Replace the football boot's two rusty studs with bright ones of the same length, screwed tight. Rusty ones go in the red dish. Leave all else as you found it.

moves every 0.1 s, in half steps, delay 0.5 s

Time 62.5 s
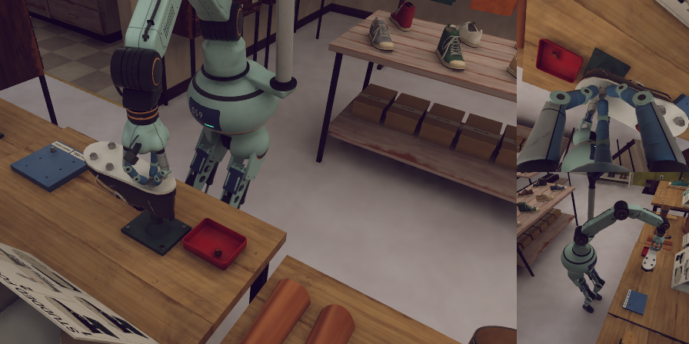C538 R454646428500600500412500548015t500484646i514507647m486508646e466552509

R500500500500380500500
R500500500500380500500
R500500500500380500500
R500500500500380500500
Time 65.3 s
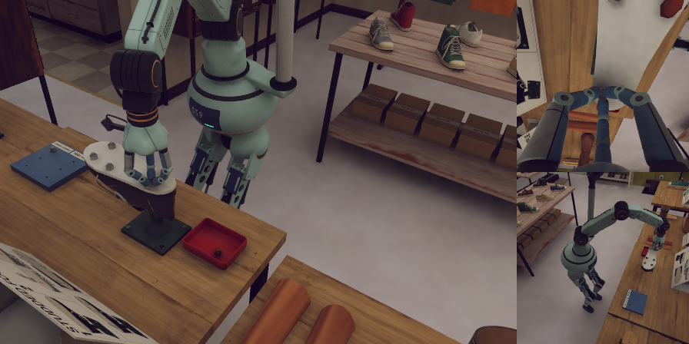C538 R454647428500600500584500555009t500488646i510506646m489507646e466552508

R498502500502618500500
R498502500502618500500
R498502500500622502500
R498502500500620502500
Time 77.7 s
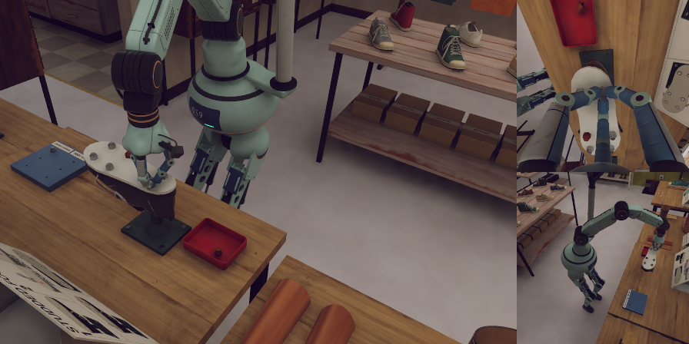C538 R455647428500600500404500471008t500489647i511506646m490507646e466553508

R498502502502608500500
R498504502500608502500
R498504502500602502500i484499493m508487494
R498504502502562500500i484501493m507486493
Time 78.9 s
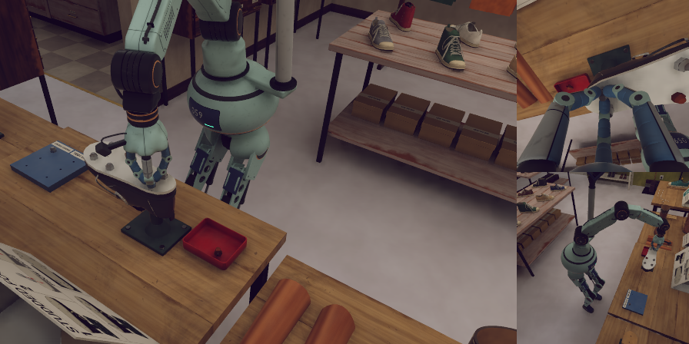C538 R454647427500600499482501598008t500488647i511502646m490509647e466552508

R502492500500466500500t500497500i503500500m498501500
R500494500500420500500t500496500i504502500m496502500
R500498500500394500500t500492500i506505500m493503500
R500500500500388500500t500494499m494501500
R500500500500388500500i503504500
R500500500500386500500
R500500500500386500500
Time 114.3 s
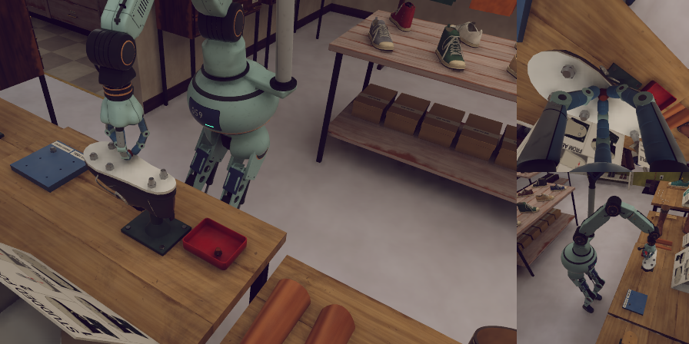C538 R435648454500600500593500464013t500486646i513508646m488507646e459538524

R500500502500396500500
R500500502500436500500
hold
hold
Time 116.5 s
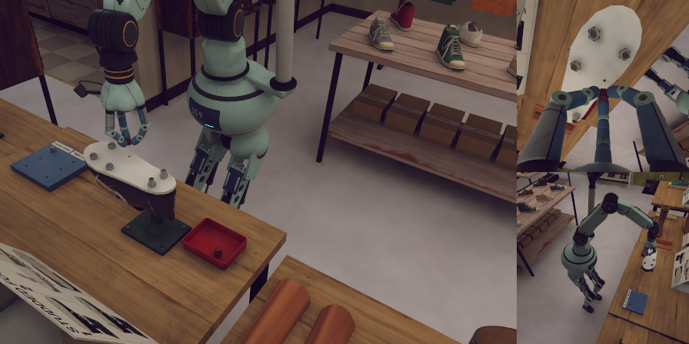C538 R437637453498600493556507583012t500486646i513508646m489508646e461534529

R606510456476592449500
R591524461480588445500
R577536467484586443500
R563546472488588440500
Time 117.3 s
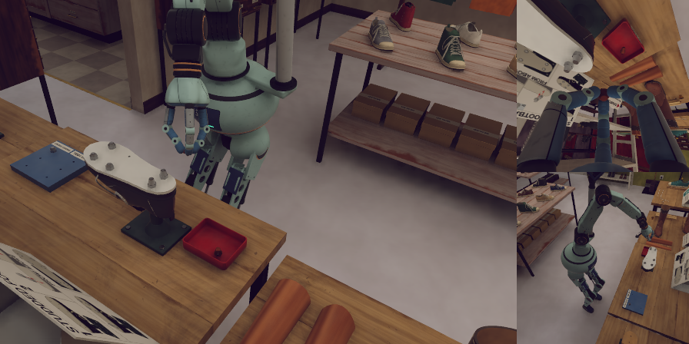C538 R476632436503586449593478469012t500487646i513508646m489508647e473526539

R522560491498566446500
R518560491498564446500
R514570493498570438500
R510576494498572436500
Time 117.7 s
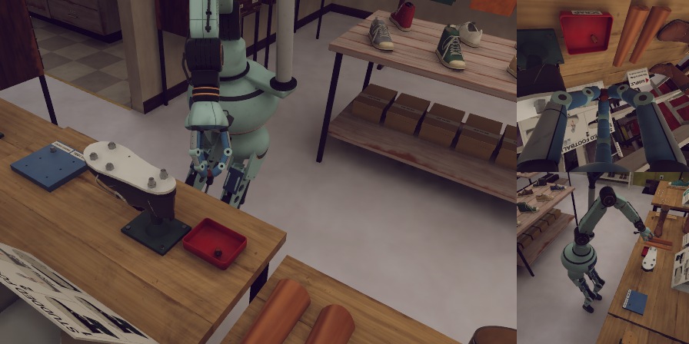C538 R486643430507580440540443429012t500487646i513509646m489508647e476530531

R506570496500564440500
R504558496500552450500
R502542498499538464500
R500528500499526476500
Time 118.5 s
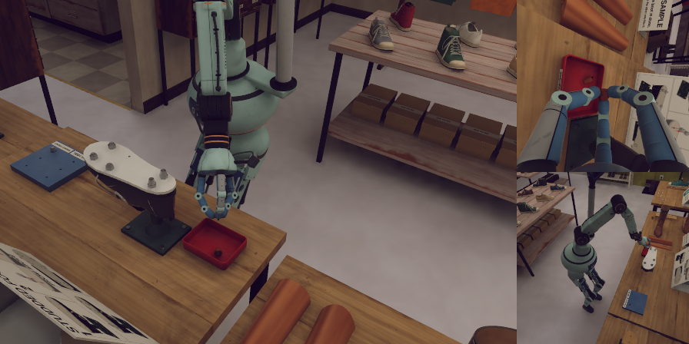C538 R492670427508571430425458449012t500487646i513509646m489508647e479547511

R500502500
R500506496
R500516492
R503530486
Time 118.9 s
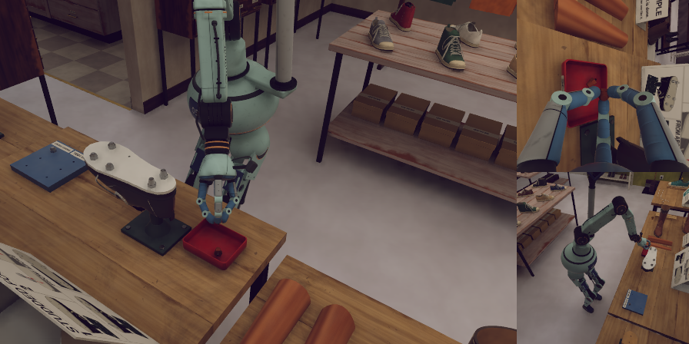C538 R492673427507570429418464455012t500487646i513509646m489508647e480550508

R503538482
R503544486
R502540490
R500530496
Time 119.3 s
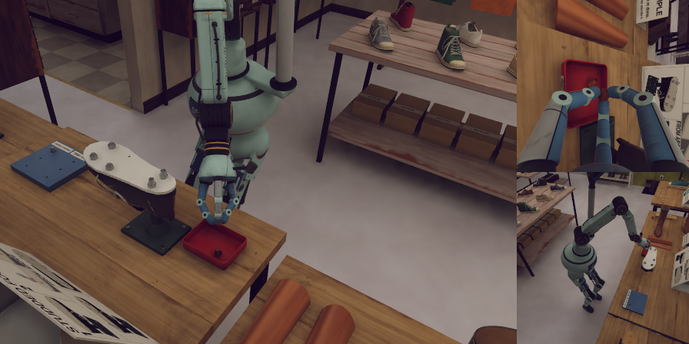C538 R492674426507570429418464455012t500487646i513509646m489508647e480550508

R500518498t500505498i492497496m507496496
R500508500t500501499i498499499m502499499
Rt500498500i501501500m499501500
Rt500496500i503502500m497502500
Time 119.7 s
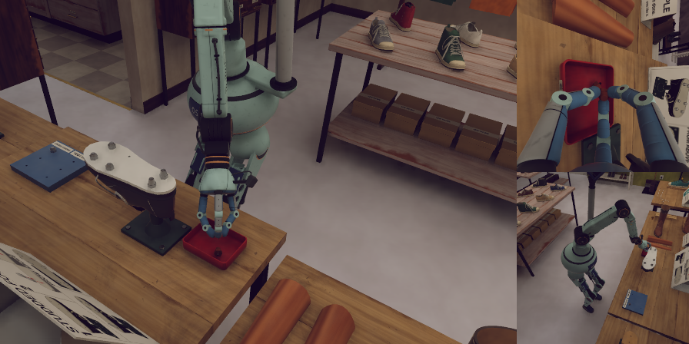C538 R492683423508571430418464455012t500487646i512509646m489508647e480557503

Rt500493500i506503500m494504500
Rt500492501i507503500m492504500
Ri505501500m494502500
Rt500497500
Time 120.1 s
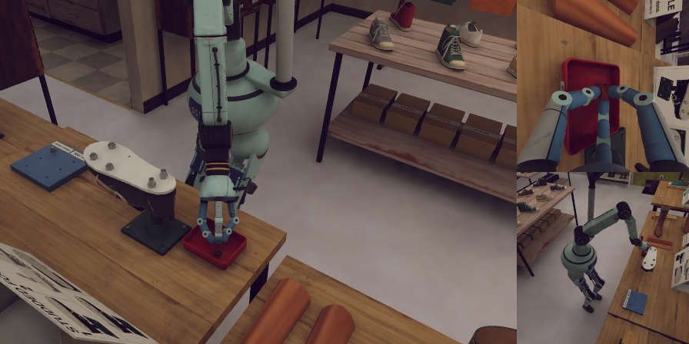C538 R492686423508570429418464455014t500486646i513509647m488508647e480561501

Rt500499500
hold
hold
hold
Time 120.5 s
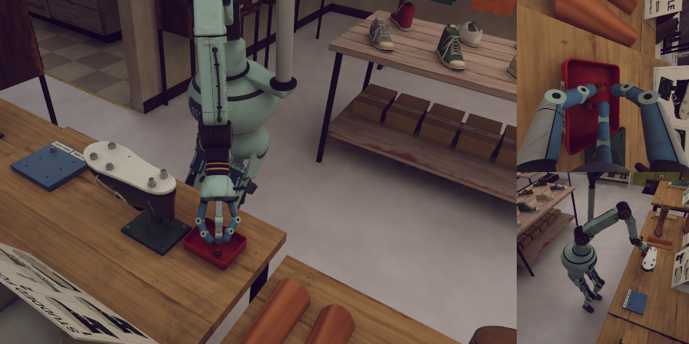C538 R492686423507570429418464455028t500478646i519512647m482512647e480561501

R500482502504500500500
R498460504508498500500
R498434508512496502500
R494412512514494505500
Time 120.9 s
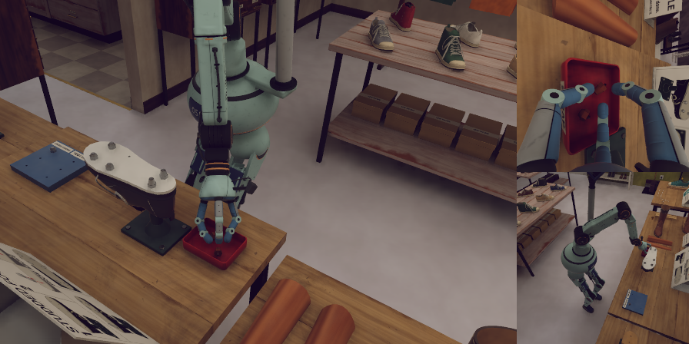C538 R492686423507570429418464455031t500477647i520512647m480512647e480561501

R487386520518490509500
R479370529518486511500
R469366541516484513500
R454376552513484516500
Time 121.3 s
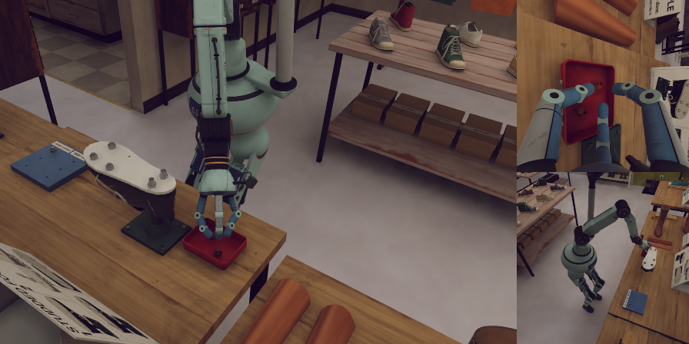C538 R492680423508573432419465453031t500477647i520512647m480512647e480557503

R434396566507480522500
R415420577501476526500
R401442582501472532500
R391460584501470538500
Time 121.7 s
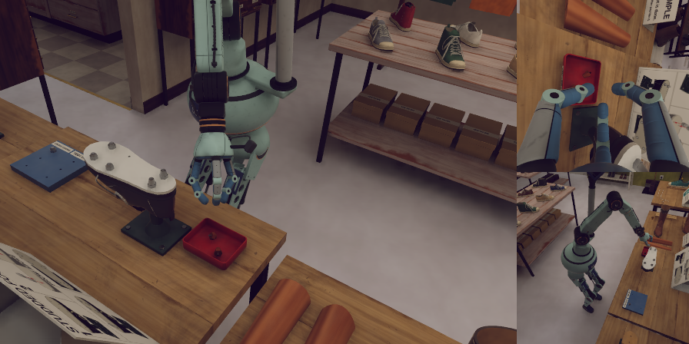C538 R489655429508581441425466443031t500477647i520512647m480512647e478539518

R385474584502466542500
R381484582506464544500
R377490580510464546500
R375496578512464548500
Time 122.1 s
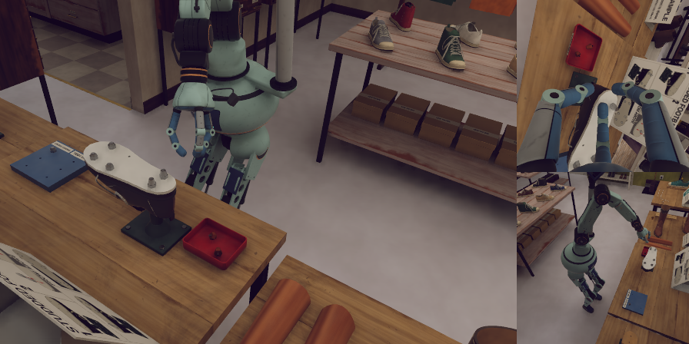C538 R471633446501584445445455430031t500477647i520512647m480512647e473522546

R373500575516462549500
R371504575522462547500
R367508575526462545500
R369512571529462541500
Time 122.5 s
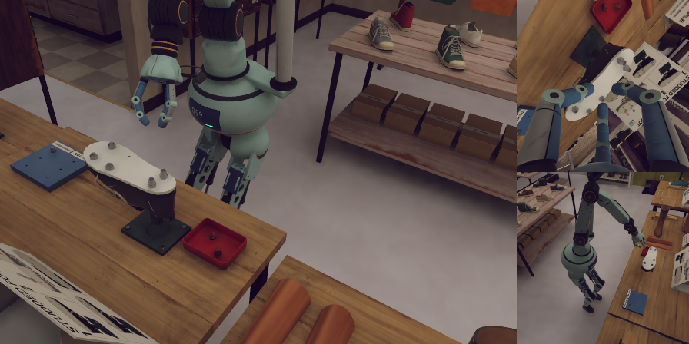C538 R450629462490584447477446419031t500477647i520512647m479512647e471518558

R369520569533460537500
R369526567537460533500
R368536565541460528500
R370548559541460520500
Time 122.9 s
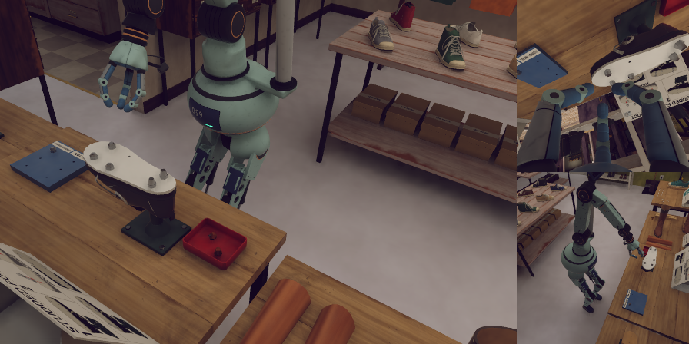C538 R423629479476585453518457412031t500477647i520512647m479512647e470517565

R376564550540460507500
R382580542540462497500
R399598532537466485500
R417610525533470477500
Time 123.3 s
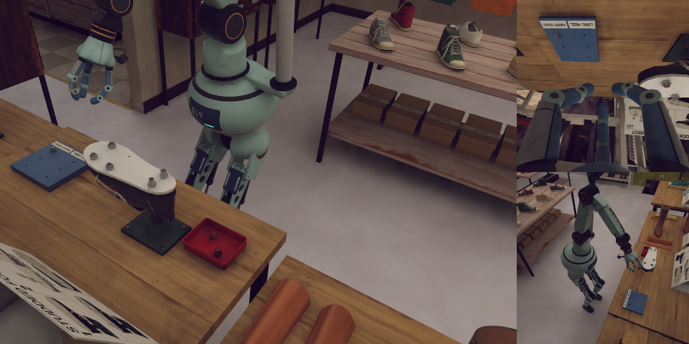C538 R396634494467588466553487416031t500477647i520512647m479512647e464519561

R443606516525480473500
R466598509519488473500
R484572503513494478500
R494546502509498486500
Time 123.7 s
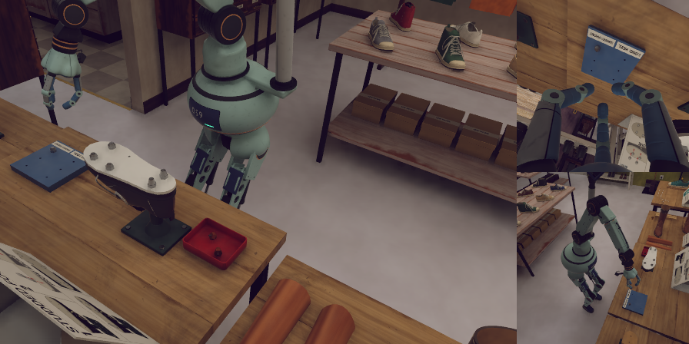C538 R371649505473595484575510435031t500477647i520512647m479512647e445528552

R500522500504500492500
R500508500
hold
R500500500
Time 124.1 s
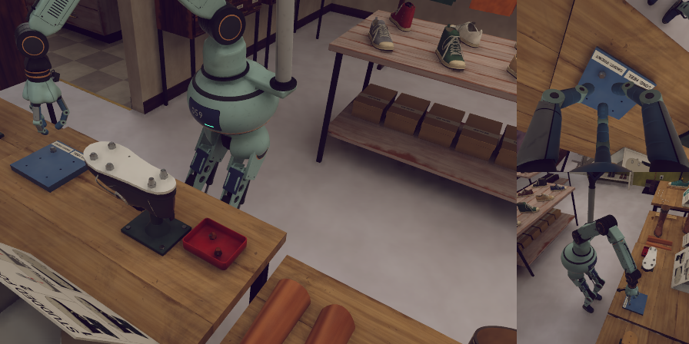C538 R361671509495600498585503447031t500477647i520512647m479512647e423547542

hold
hold
R498508500
R496520498498498502500
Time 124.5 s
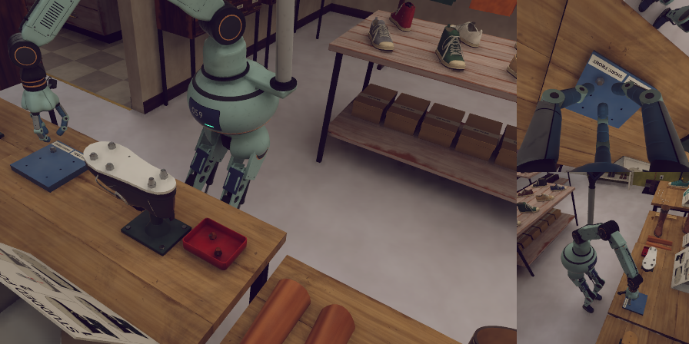C538 R361675509501600501585500447031t500477647i520512647m479512647e418554540

R494534498498496502500
R494544498
R496544500500498500500
R498538500
R500526500
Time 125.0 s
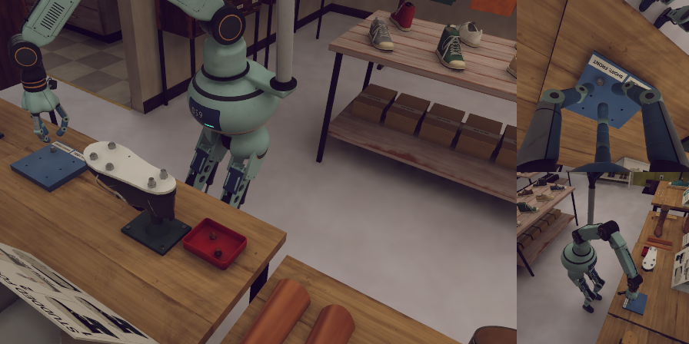C538 R361676509500600500585500447031t500477647i520512647m479512647e418554540

R500514500
R500506500
hold
hold
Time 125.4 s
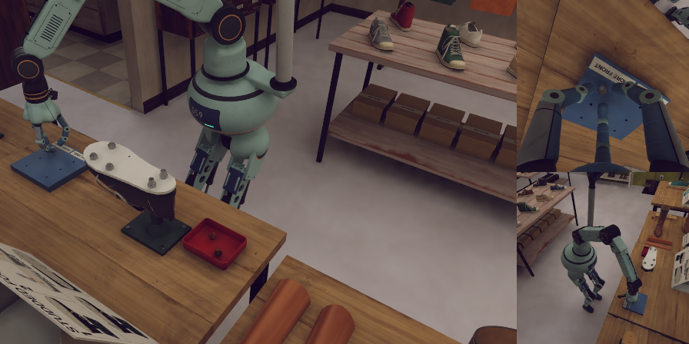C538 R360686509500600500586500449031t500477647i520512647m479512647e414561538

R500504500
R500506502t500505500i496498500m504497500
R500508502
Rt500505500m504497500
Rt500505500i496497500m504497500
Rt500505500i496497500m504498500
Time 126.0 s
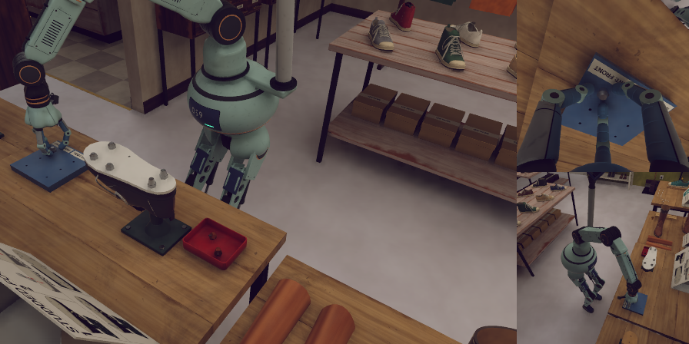C538 R360688509500600500586500449031t500477647i520512647m480512647e414562538

Rt500505500m504498500
Rt500505500i496497500m504498500
Rt500505500i496497500m500501500
Rt500499500i495497500
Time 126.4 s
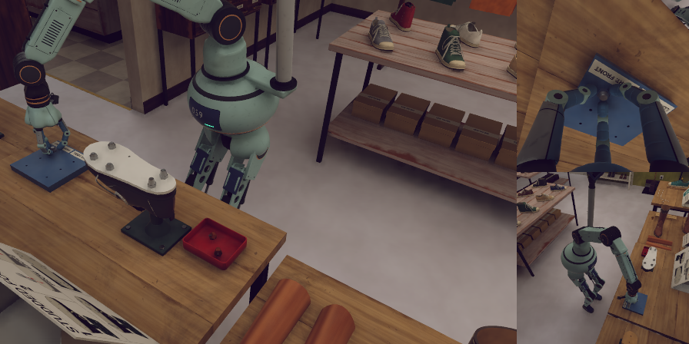C538 R360688509499600500586500449022t500481647i517510646m483510646e414562538

hold
Rt500503499i498498499m503498499
R498508498t500508497i495497497m507496497
Rt500509497i494496497m508495497
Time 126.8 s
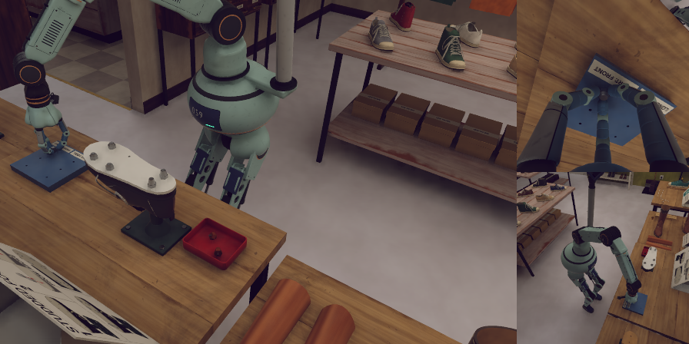C538 R360688509500600500586500449015t500486647i515509647m486508647e414562538

R498504498t500507497i493495496
R500502498m506494497
R500500500
hold
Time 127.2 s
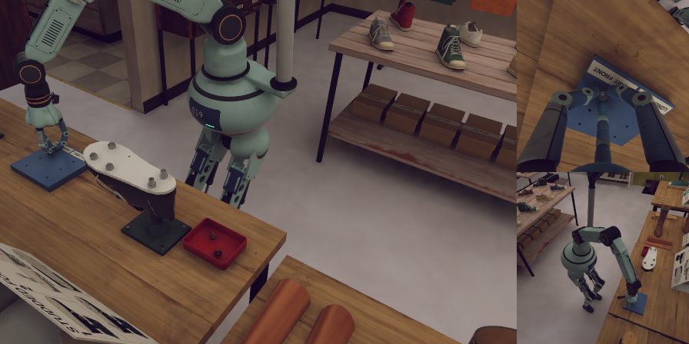C538 R360688509500600500586500449015t500486647i513508647m486508647e414562538

hold
hold
hold
hold
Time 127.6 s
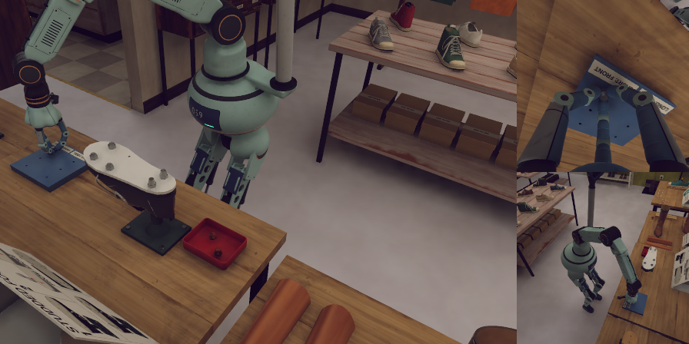C538 R360688509500600500586500449012t500488647i513508646m487508647e414562538

hold
R500498500
R500494500
R500492502
R500492502
R500494500
hold
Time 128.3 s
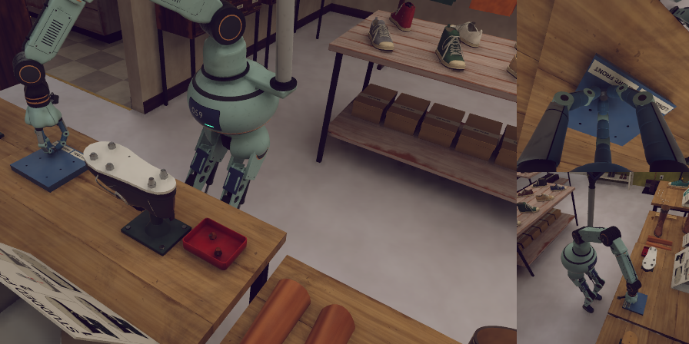C538 R360688509500600500586500449012t500488647i513508646m487508647e414562538

hold
hold
R500494500i495495497m506493496
R500486500
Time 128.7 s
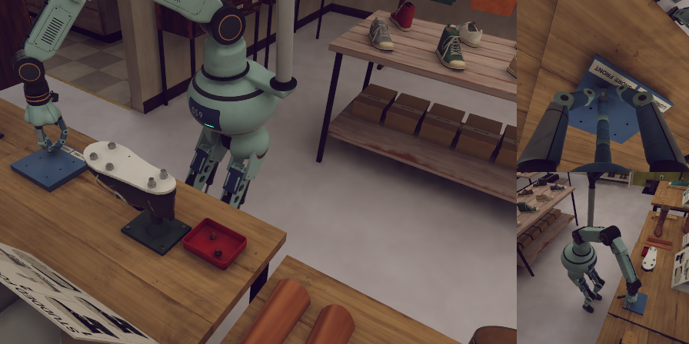C538 R360686509500600500586500449012t500488647i513508646m487508647e414561538

R500476500
R502466500500500502500
R502450500496500510500
R506432500491498518500
R512408496487494528500
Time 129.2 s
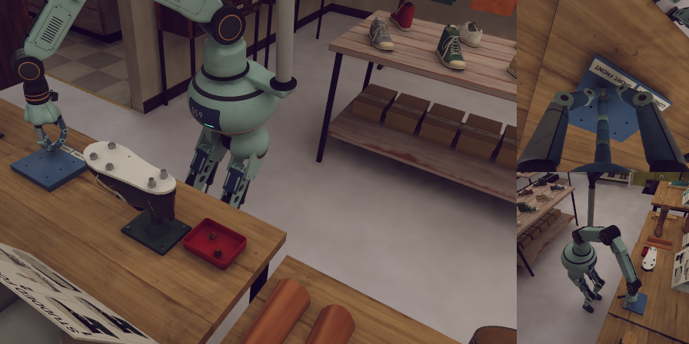C538 R360685509500600500586500449012t500488647i513508646m487508647e414560538

R520390491485490533500
R535380483485484535500
R545382476485478533500
R559390464487468532500
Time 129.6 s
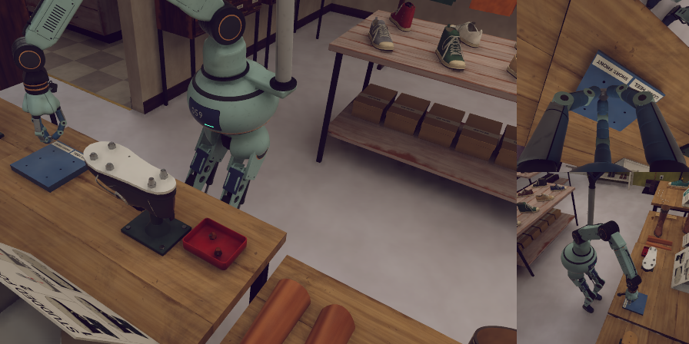C538 R360676509495600498586504449012t500487647i513508646m487507647e418555540

R570404456489460528500
R582420447495452524500
R590436439501446520500
R599454432507442514500i495496498
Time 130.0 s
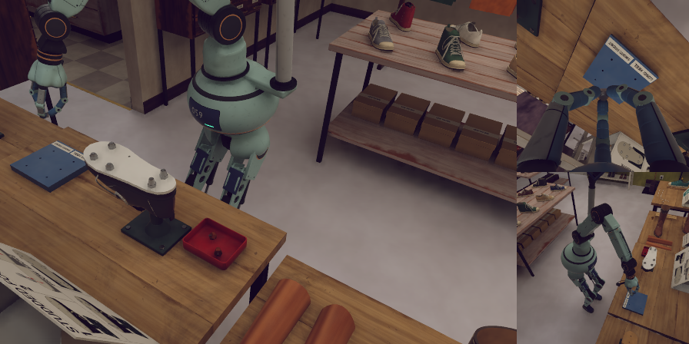C538 R365651505471594485588520457012t500487647i513508646m487507647e435535547

R605468426514438509500
R605486424520436505500
R603496422522434503500
R601504424524436499500
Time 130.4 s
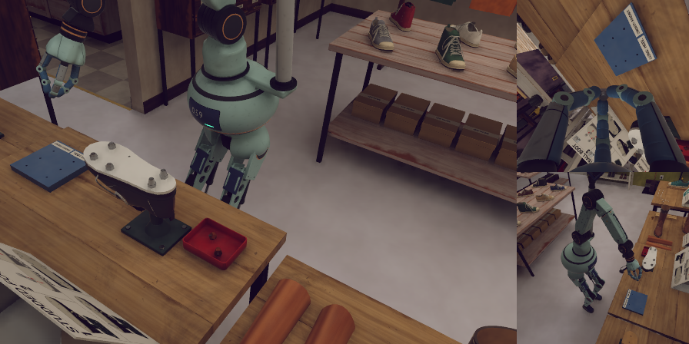C538 R380631494460586469591537484012t500487647i513508646m487507647e455522557

R599508428524438497500
R592512433528444493500
R582514439530452491500
R566520446534464487500
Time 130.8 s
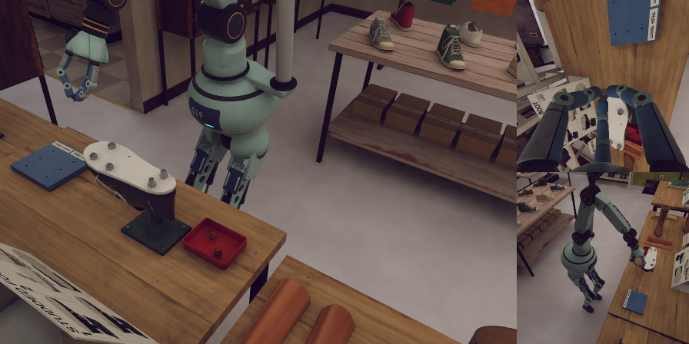C538 R403625478469587462585543531012t500487647i513508647m487507647e464519559

R552528456536476487500
R537538467534484489500
R527544477526490491500
R516542487516494495500
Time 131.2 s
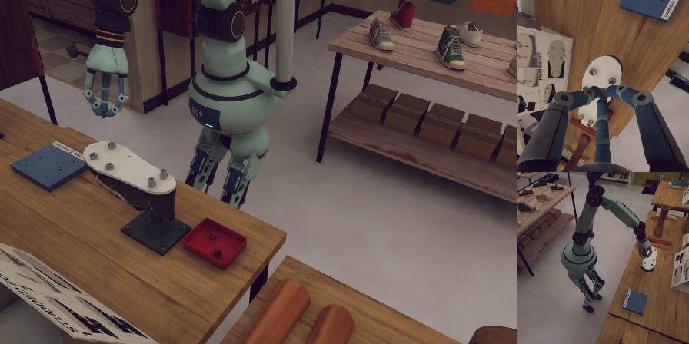C538 R423627463486595471564531571012t500487647i513508647m487507647e464522551

R508538492508496498500t500503499i495498498m504500499
R502528498
R500516500t500501502i499500502m501502503
R500506500
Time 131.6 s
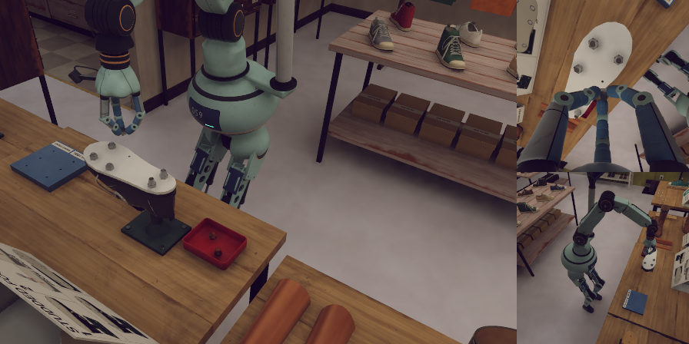C538 R434634455497600494552506585010t500489646i512507646m488505646e461530534

Rt500502502i498499502m502500502
R500500500t500503500i496497500m504498500
Rt500501499i498499499m502499499
Rt500505498i494496497m506496497
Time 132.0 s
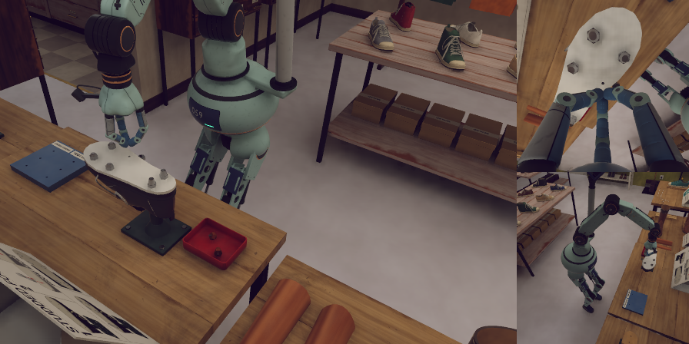C538 R436641454499600500550500587001t500493645i508505645m492504645e460536527

Ri494496496
Rt500506498
hold
hold
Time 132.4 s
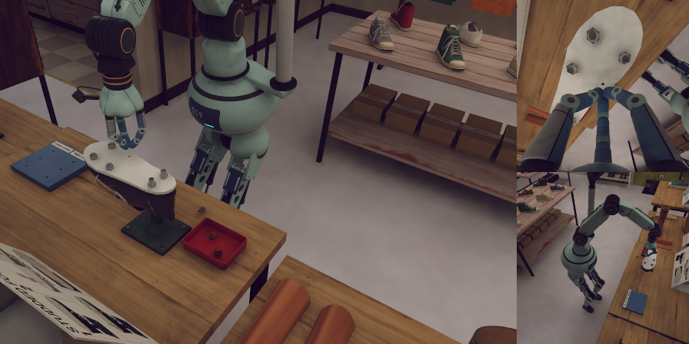C538 R436642454499600500550501587000t500493647i507505648m492505648e460536526

hold
hold
hold
Rt500504497i495497497
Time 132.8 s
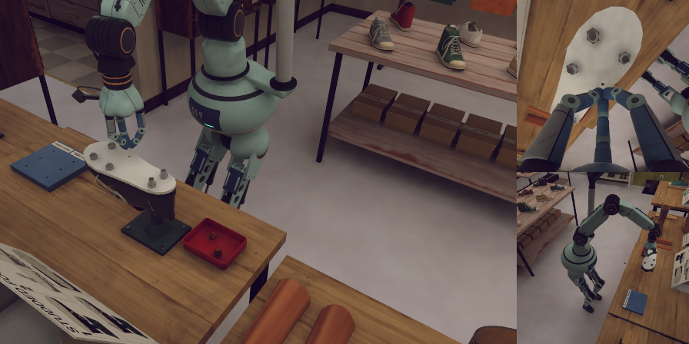C538 R436642454499600500550501587000t500494647i507504647m493504647e460536527

hold
hold
Rt500504498m505497497
hold
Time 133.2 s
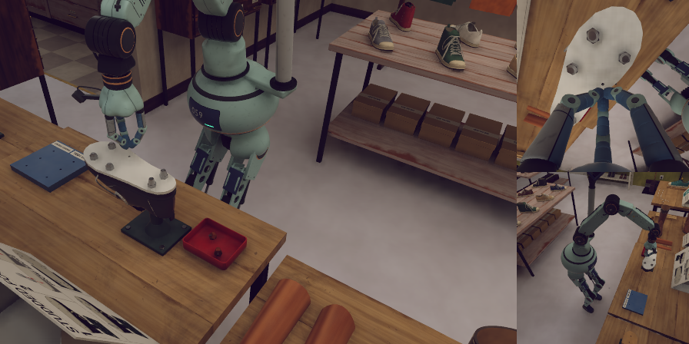C538 R436642454499600500550501587000t500494647i507504647m493504647e460536527

hold
hold
hold
hold
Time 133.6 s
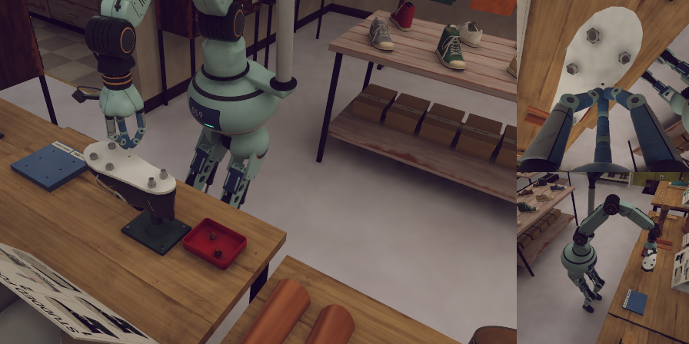C538 R436642454499600500550501587000t500494647i507504647m493504647e460536527

hold
hold
hold
hold
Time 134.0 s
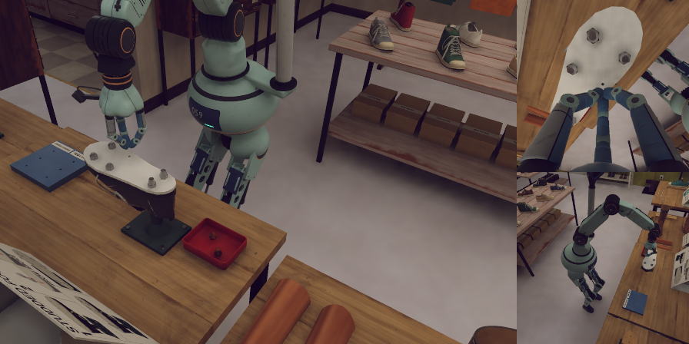C538 R436642454499600500550501587000t500493647i507504647m493504647e460536527

hold
R504492504500504500500
R512484512498512502500t500500499i499499498m501499498
R527484529492524504500t500489500i508505500m492505500
R541490541488538506500t500480500i516510500m484509500
R556500552482552505500t500480500i517510501m483510501
R568510552478562505500i512507500m488507500
R574520547476562505500
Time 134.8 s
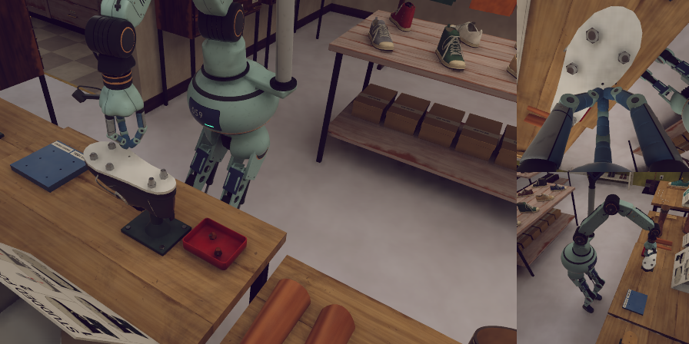C538 R436641454499600500551501586000t500493647i507504647m493504647e460536527

R577530537474562503500t500499500
R567536522474556501500i501500500m499500500
R556540512476548499500
R546544506478542497500
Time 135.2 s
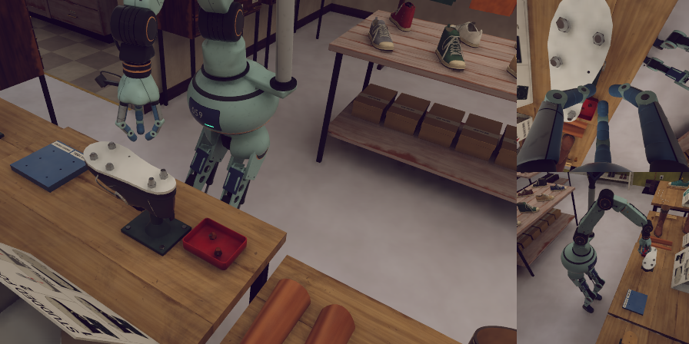C538 R444639462494599491572510568029t500476647i519512647m481511647e465527537

R526562491482538495500
R505586470484532493500
R489600460490522494500
R480602457494512496500
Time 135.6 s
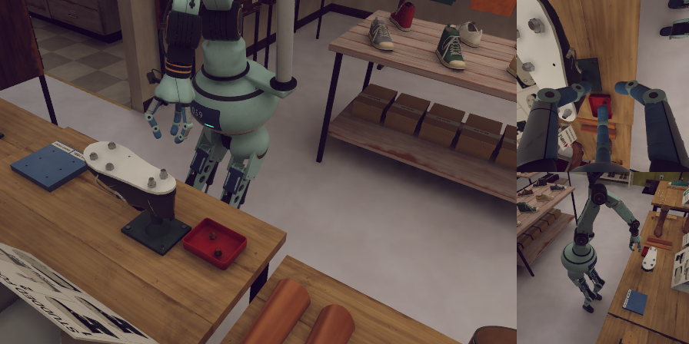C538 R460644469484596477593522528041t500471647i524515647m476514646e472523545

R477590461496506498500
R479574469498504500500
R483554477
R489536484
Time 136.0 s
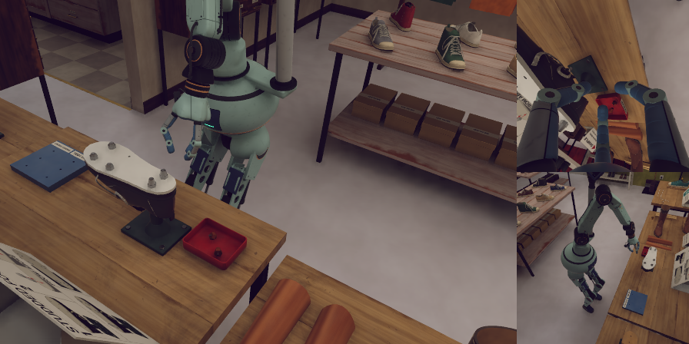C538 R466658466479593469598521499041t500472647i524514647m475514646e475528535

R494518490
hold
hold
R498500500
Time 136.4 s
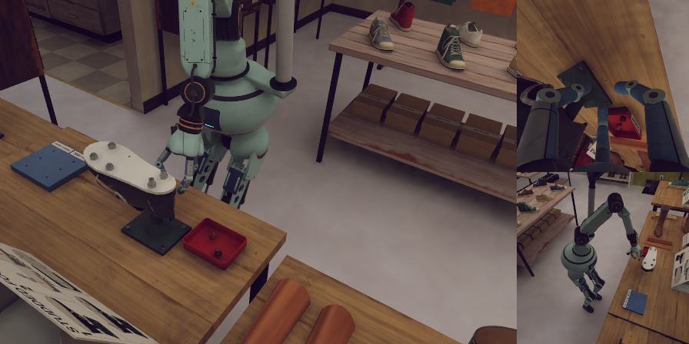C538 R462678459480593469598519492041t500472647i524514647m475514646e472541517

R498500500
hold
hold
hold
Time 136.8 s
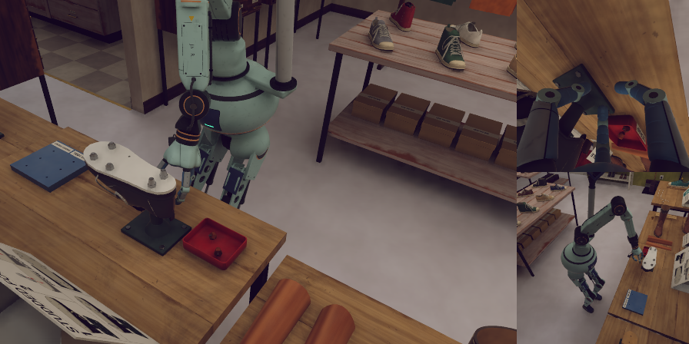C538 R461684457479593469598519492041t500472647i524514647m475514646e472546513

hold
hold
hold
hold
